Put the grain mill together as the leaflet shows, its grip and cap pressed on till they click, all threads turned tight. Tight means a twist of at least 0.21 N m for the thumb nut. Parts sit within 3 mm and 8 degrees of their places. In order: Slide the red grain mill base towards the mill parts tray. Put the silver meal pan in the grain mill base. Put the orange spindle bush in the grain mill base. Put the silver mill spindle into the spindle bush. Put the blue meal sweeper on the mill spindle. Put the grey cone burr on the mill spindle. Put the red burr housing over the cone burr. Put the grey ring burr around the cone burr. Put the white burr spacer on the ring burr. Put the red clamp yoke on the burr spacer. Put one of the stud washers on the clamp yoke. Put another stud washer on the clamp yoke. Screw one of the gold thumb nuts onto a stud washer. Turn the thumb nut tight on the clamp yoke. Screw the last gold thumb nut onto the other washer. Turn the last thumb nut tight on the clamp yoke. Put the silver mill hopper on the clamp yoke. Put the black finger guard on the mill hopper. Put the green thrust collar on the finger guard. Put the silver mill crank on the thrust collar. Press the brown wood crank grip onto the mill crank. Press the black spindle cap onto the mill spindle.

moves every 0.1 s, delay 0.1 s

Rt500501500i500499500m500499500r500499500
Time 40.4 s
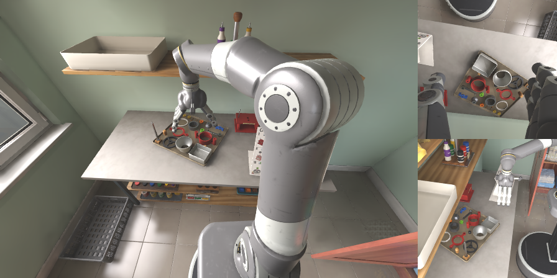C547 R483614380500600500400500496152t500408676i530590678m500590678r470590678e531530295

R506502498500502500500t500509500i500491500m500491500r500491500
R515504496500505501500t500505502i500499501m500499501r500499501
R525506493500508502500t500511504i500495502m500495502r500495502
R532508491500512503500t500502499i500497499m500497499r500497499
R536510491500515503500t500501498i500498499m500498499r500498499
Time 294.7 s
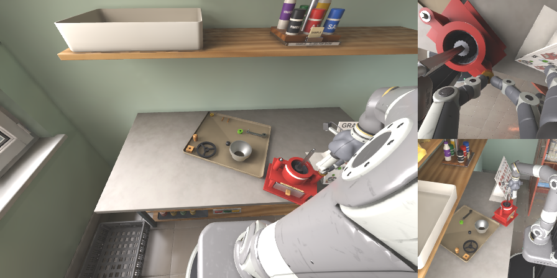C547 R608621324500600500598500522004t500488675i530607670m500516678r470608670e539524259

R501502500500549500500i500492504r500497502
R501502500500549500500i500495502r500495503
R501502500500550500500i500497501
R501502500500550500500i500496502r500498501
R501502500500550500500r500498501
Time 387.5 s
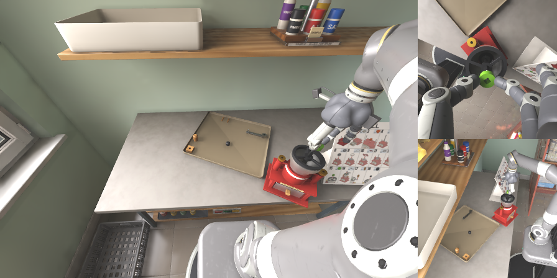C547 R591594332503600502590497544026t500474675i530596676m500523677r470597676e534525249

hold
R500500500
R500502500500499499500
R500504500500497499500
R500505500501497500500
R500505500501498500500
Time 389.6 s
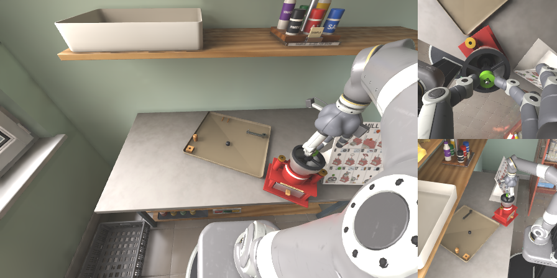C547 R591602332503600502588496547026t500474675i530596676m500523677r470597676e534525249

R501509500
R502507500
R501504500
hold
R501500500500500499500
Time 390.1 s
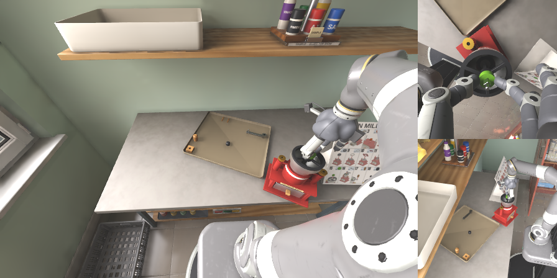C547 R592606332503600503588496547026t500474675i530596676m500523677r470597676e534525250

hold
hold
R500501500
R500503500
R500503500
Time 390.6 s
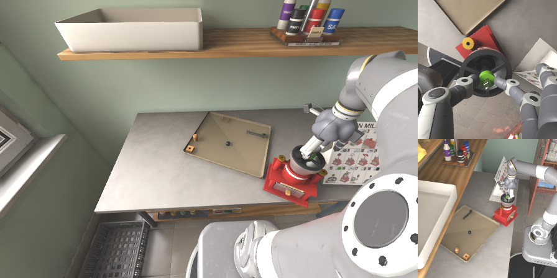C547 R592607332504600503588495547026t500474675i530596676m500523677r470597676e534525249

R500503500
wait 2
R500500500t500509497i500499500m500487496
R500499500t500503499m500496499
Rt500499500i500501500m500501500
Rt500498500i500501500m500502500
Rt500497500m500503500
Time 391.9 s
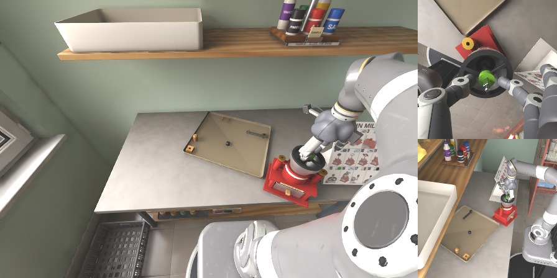C547 R592607332504600503588495547043t500465676i530606671m500532678r470607670e534525249

R498481509500494499500i500513490
R495485520501489498500r500505496
R493494533501486498500r500505496
R491504543501484497500i500502498r500505496
R490514547501484497500r500504496
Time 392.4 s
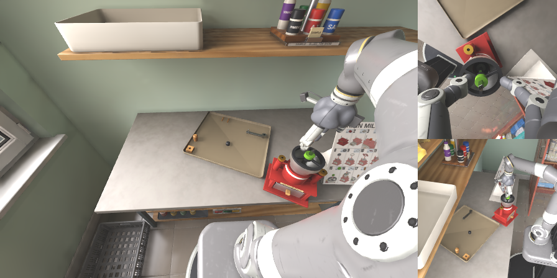C547 R590599341506600505580492559048t500463676i530624658m500534678r470620661e536524253

R489519546501485498500t500504500m500496500r500503497
R490524544501485498500t500505500m500495500
R491529542501484498500m500495500
R492533538500484499500i500499500m500496499
R494535535500484499500t500508498i500495505m500487497r500495504
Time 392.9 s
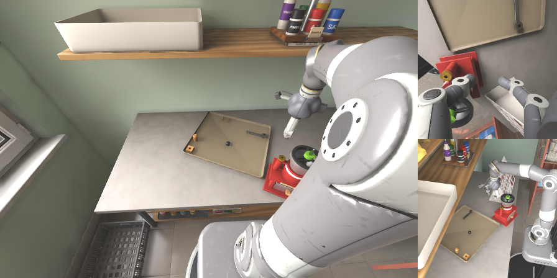C547 R584611366508599507558490580040t500467676i530625657m500530678r470624657e541524272

R496539534500483500500t500502499i500500501m500496499r500500501
R497541532500483500500t500507499i500496504m500491498r500495504
R499541531500483500500t500498501i500502498m500506502r500503498
R501540531499483501500
R504537534499484502500e518518540
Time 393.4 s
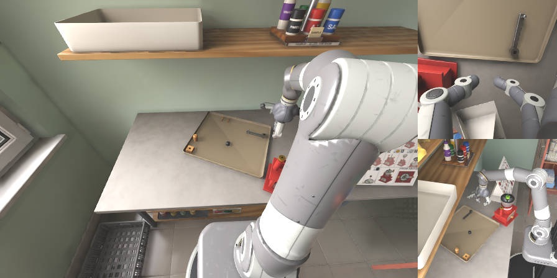C547 R582632385506600507529492595026t500473675i530622659m500522676r470622659e546529293

R505534536499485502500i500503497
R504528535499487502500i500504496
R502521533499489502500
R501515527500493502500
R500510519501496501500
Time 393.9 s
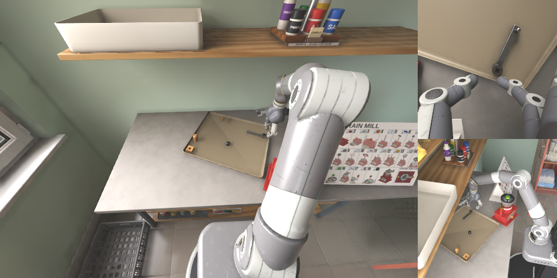C547 R584649404501600503503497600035t500470676i530622659m500528678r470624658e555542315

R500505510501498500500
hold
hold
hold
hold
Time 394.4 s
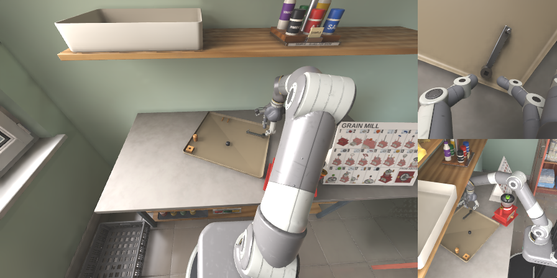C547 R583652409500600504499496600035t500470676i530622659m500528678r470624658e556545319

R501506499
R501513499
R501517500
R501517500
R500515500
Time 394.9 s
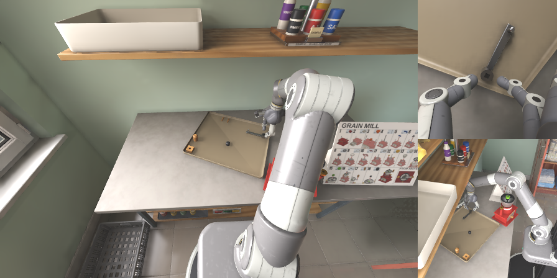C547 R584657409500600504499496600035t500470676i530622659m500528678r470624658e557546321

R500510500
R499505500
hold
R500500500
hold
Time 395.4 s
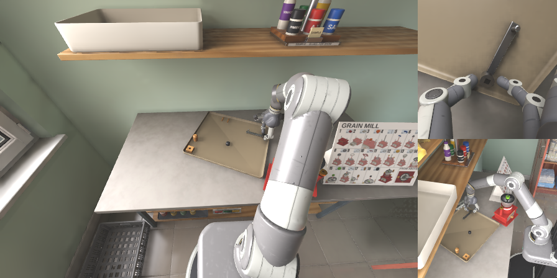C547 R584661409500600504499496600035t500470676i530622659m500528678r470624658e557548322

Rt500504500i500503497m500496500
Rm500495500
Rt500504500m500495500
Rt500504500m500495500
Rt500504500m500495500
Rt500499500m500499500
Rt500508497i500502498m500487495r500499501
Rt500516494i500498501m500474489r500495504
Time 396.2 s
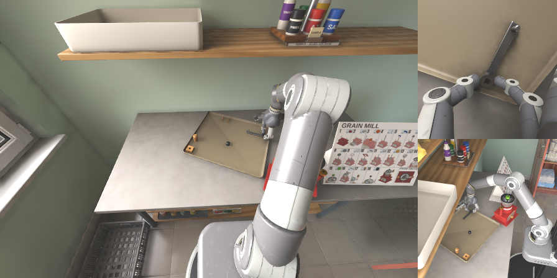C547 R584661409500600504499496600026t500474676i530621660m500523679r470624658e557548322

R500499500t500524490i500494504m500465482r500491507
R500493499501501500500i500493505m500467484r500492507
R500485499501502500500i500495504m500466484r500492506
R500478495501507500500i500498501r500492506
R499474492502511500500r500492505
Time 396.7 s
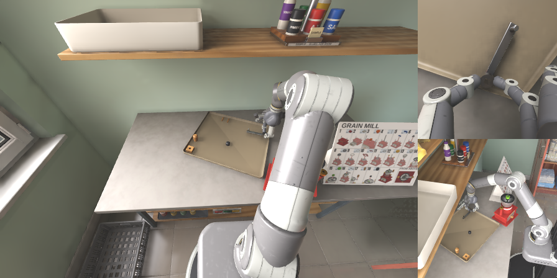C547 R584657409500600505502495600021t500476675i530608670m500520677r470614666e557546321

R498471485503514501500i500500499r500492505
R498469479503517502500r500493504
R498470476502518502500i500504497r500493504
R498472475502517502500
R499474475502517502500r500495503
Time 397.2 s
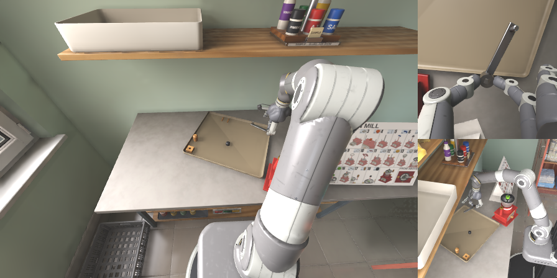C547 R583641399500599510532490594021t500476675i530602674m500520678r470602673e552536307

R499474475501518502500
R499475475501518502500
R499476476501518502500
R500476476501518503500
R500476477501517503500
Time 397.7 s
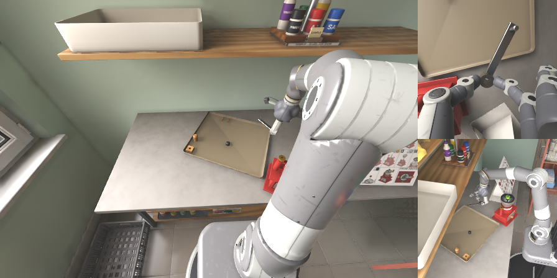C547 R582627385501599514563489577021t500476675i530602674m500520678r470599675e546529290

R500478478501517503500
R501478479501517502500
R502479479500518502500
R501479480500518503500
R501480481500517503500
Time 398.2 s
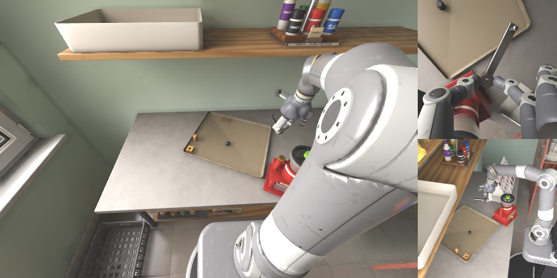C547 R583615373501599515586491550021t500476675i530602674m500520678r470599675e542525276

R502481481500517503500
R502482482500518503500
R502482483500518503500
R502483484500517503500
R502483484499517503500
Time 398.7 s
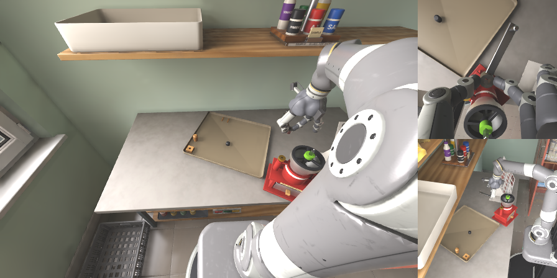C547 R584605362501599516598496518021t500476675i530602674m500520678r470599675e539524265

R503484484499517502500
R503485485499517502500
R502486485499518503500
R502487487499518503500
R503488487499517502500
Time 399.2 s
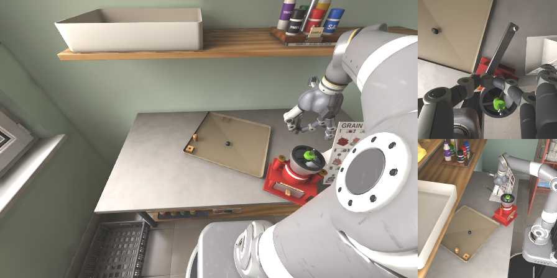C547 R585597354501599514599501483021t500476675i530602674m500520678r470599675e537524258

R504489487499517502500
R503489487499517502500
R503490487498517502500
R503491488498518502500
R504492489498518502500
